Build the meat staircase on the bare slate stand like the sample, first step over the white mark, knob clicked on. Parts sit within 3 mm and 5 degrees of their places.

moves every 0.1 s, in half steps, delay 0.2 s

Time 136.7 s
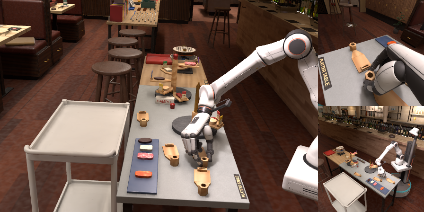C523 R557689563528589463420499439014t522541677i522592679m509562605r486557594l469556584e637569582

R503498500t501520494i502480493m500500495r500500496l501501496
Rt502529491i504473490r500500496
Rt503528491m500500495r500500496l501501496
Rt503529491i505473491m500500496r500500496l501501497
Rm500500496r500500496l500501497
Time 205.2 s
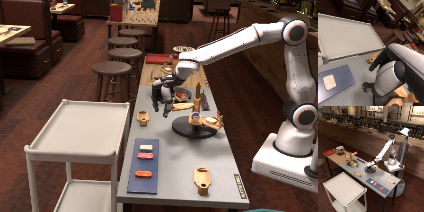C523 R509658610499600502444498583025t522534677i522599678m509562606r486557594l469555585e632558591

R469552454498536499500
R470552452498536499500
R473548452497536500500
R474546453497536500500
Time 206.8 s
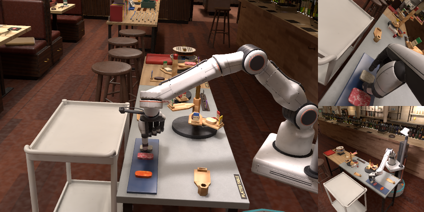C523 R495688588500600499501501600025t522534677i522599678m509562606r486557594l469555585e593585577

hold
hold
Rt500505500i500494500
hold
R503498500t500505500i500493499
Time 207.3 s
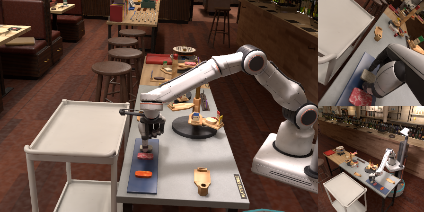C523 R495689588500600499501501600025t522534677i521599678m509562606r486557594l469555585e593585577

Rt499504500i500493499
Rt500503499i500495499m500500499r500500499l501500499
Rt500506498i501493498m500500496r500500496l501500496
R502498501m500499495
Rt501507499i501493499m500500495r500500496l501501496
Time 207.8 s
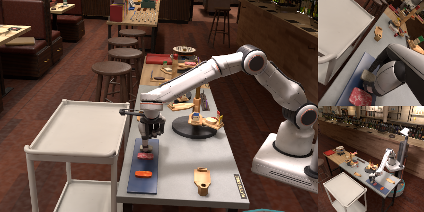C523 R495689588500600499501501600018t521538677i521594678m509562605r486557593l470555585e593585577

Rm500500495r500500496l501501496
Rm500500495r500501496
Rm500500496r500501496l500501497
Rm500500496r500501497l500501497
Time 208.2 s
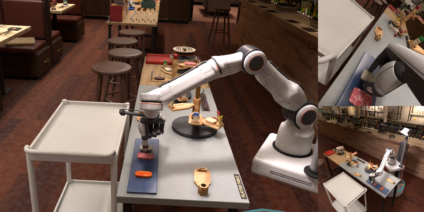C523 R495689588500600499501501600017t521538677i522592678m509562599r486557588l470556580e593585577

R502496501
R505482503m500501497r499502498l500501498
R509466511
R521446529500494500500
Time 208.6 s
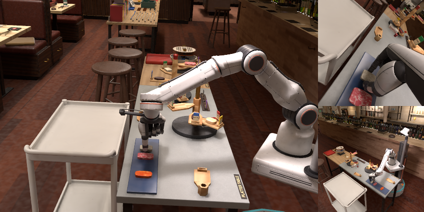C523 R495689588500600499501501600017t522538677i522592678m510562594r486557584l470558576e593585577

R534432548500490500500m499501499r500502498
R542422561500488500500
R545424565500486500500
R544424570500486500500
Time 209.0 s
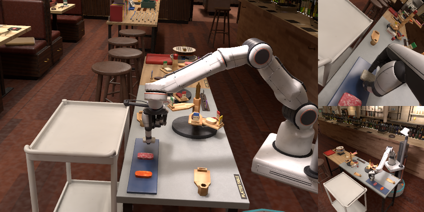C523 R500677596500600499496501600018t522538677i522592678m509563591r486560582l469558575e604574583

R544422570503486500500
R542420566503486500500
R540418562501486498500
R539414559501486498500
